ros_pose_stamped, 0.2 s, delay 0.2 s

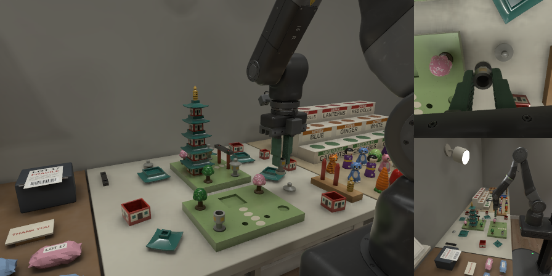R 420 -62 96, 0 0 -100, 1 -100 0, 22. Base. Camera -72 392 333, 86 -43 -26, -45 -89 -2
pose: {position: {x: 0.4201, y: -0.0618, z: 0.0961}, orientation: {x: 1.000, y: 0.007, z: 0.002, w: 0.002}}
gripper: {position: 0.0218}
base: {forward: 0.0000, left: 0.0000, turn_left: 0.000}

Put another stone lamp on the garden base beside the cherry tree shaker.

pose: {position: {x: 0.3479, y: -0.0082, z: 0.0850}, orientation: {x: 0.999, y: 0.035, z: -0.001, w: -0.001}}
gripper: {position: 0.0150}
base: {forward: -0.0001, left: 0.0002, turn_left: 0.000}
